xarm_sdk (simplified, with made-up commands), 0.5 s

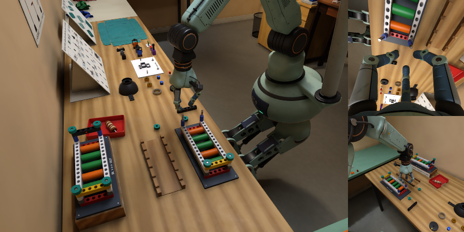R 446 127 135, 0 0 -100, 98 -19 0, 36, tips 0 -26 146, 23 13 147, -22 13 146. Base. Camera 647 838 683, -17 -75 -64, -97 25 -3
arm.set_servo_cartesian([445.8, 127.3, 135.2, -180.0, 0.0, 79.3])
arm.set_gripper_position(218)
arm.move_thumb(0.0, -26.1, 146.3)
arm.move_index(23.1, 13.0, 146.7)
arm.move_middle(-22.5, 13.1, 146.3)
base.move(0.0, 0.0, 0.0)

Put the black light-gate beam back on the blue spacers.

arm.set_servo_cartesian([420.6, 69.6, 108.5, -180.1, -0.2, 128.4])
arm.set_gripper_position(219)
arm.move_thumb(0.0, -26.2, 146.3)
arm.move_index(23.3, 13.0, 146.6)
arm.move_middle(-22.6, 13.2, 146.2)
